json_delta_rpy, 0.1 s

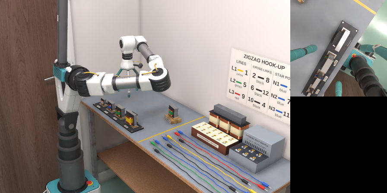R 343 -144 1020, 0 0 -100, -100 -4 0, 108, tips 0 -60 200, 52 30 199, -52 30 200. Base. Camera -623 -1727 1837, 51 75 -42, 82 -57 0

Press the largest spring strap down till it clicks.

{"arm": {"position": {"x": -0.4, "y": 4.3, "z": -2.2}}}
